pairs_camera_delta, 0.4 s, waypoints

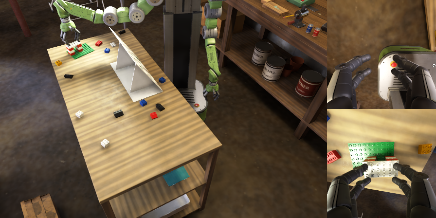R -637 -474 1785, 1 69 73, -75 49 -45, 57, tips 19 -38 147, 18 34 147, -18 34 147, -18 -34 147. L 371 -88 2021, 2 68 73, -100 5 -2, 49, tips 18 33 146, 18 -33 146, -18 -33 146, -18 33 146. Base. Camera 1865, -2 -68 -73

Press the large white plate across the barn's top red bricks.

R: position x=+0 y=+8 z=+9 rotation rx=+0.0 ry=-0.2 rz=-0.2 grip=-21 thumb thumb_x=+0 thumb_y=+13 thumb_z=-2 index index_x=+0 index_y=-14 index_z=-3 middle middle_x=+0 middle_y=-13 middle_z=-3 ring ring_x=+0 ring_y=+15 ring_z=-3 | L: position x=+0 y=+0 z=+0 rotation rx=+0.0 ry=-0.1 rz=+0.1 grip=+1 thumb thumb_x=+0 thumb_y=+0 thumb_z=+0 index index_x=+0 index_y=-1 index_z=+0 middle middle_x=+0 middle_y=-1 middle_z=+0 ring ring_x=+0 ring_y=+1 ring_z=+0
